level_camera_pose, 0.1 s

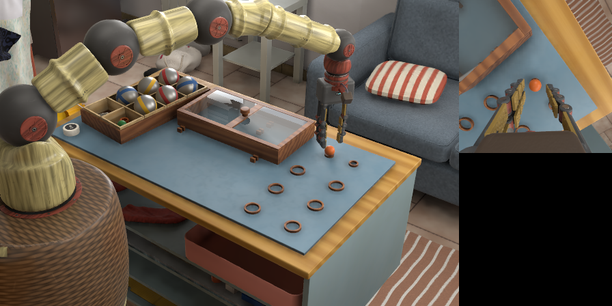R 279 975 1593, 0 100 0, 96 0 28, 43. Base. Camera 1045, 0 54 84, 100 0 0
R570744648500600500596500528043 B500500500

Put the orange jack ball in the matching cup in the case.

R570746648500600500596500528043
